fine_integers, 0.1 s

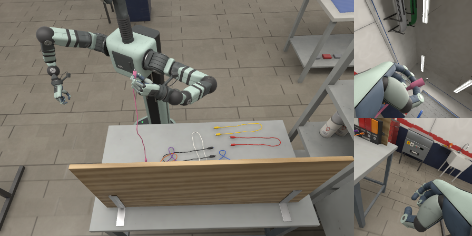R 403 -288 154, -11 41 -91, 97 26 0, 10, tips 14 24 91, 15 55 92, 5 37 63, -9 34 56. L 409 318 642, -4 -91 41, -88 -16 -44, 3, tips 15 -28 90, 17 -48 92, 5 -38 52, -8 -37 47. Base. Camera 883 791 1247, -51 -30 -81, -48 88 -3
40336,-28792,15444,-16853,-21993,-3727,973,1444,2352,9078,1481,5514,9173,533,3656,6262,-851,3386,5594,40878,31814,64182,6612,-11709,17700,266,1487,-2779,9009,1736,-4835,9226,549,-3776,5248,-847,-3672,4662,0,0,0

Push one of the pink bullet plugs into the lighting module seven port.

40357,-28839,15426,-16848,-21987,-3743,996,1444,2288,9044,1479,5527,9179,528,3637,6313,-850,3384,5628,41873,30303,64208,6606,-11693,17711,0,1598,-3732,8592,1746,-3909,8677,550,-3778,5241,-846,-3680,4665,-4,23,-1
